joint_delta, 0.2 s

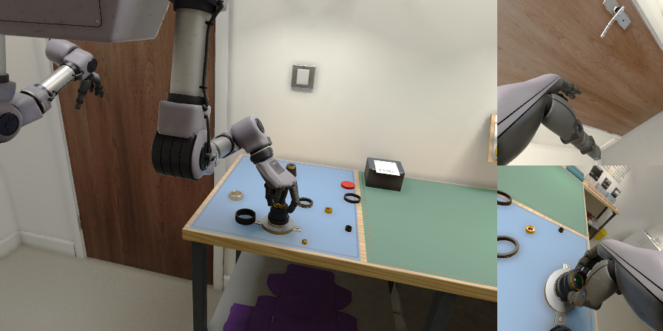R joints -20 -1 101 -36 -94 111, 232 -372 68, 0 0 -100, -34 -94 0, 40, tips 14 18 124, 23 73 126, 5 73 125, -12 43 56, -28 41 51. L joints -13 8 128 -11 -68 2, 418 353 252, 17 30 -94, -98 -2 -18, 96, tips 15 12 123, 26 -105 124, 5 -106 125, -16 -106 122, -40 -102 103. Torso joints 699. Base. Camera -592 -474 544, 89 21 -40, 25 -97 5

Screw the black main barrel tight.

R502501500500498499501t499499500i500501500m500501500r500500500l500500500 L501500500500500500500 B500500500
